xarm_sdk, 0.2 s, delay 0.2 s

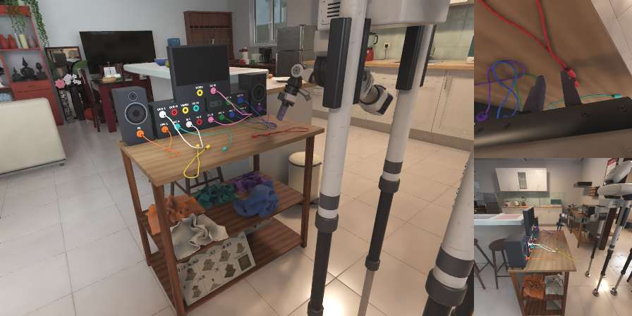R 686 -205 880, 22 33 -92, -84 54 0, 26. Base. Camera -242 671 1209, 77 -51 -39, -57 -82 -5
arm.set_servo_cartesian([686.3, -205.1, 879.9, -179.7, 23.1, -122.8])
arm.set_gripper_position(202)
base.move(0.0, 0.0, 0.0)

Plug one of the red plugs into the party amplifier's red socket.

arm.set_servo_cartesian([702.0, -117.4, 868.2, -179.9, 28.9, -107.2])
